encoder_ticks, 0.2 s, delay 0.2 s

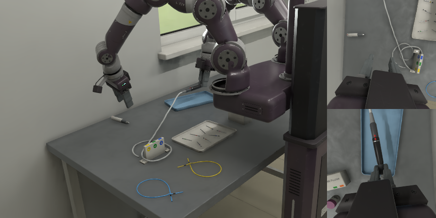R joints 8 43 26 79 27 35 -115, 508 -189 76, 3 26 -97, 100 -8 1, 15. L joints 35 21 36 84 31 48 -153, 432 341 177, 16 -35 -92, -98 5 -19, 45. Torso joints 741. Base. Camera -618 1086 655, 69 -61 -38, -69 -72 -8
2133,2540,2344,2943,2354,2448,736,15,2442,2283,2458,3004,2403,2592,310,45,741,0,0,2048

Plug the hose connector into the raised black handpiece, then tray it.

2132,2583,2357,2914,2381,2426,713,0,2442,2283,2458,3004,2403,2592,310,45,741,0,0,2048
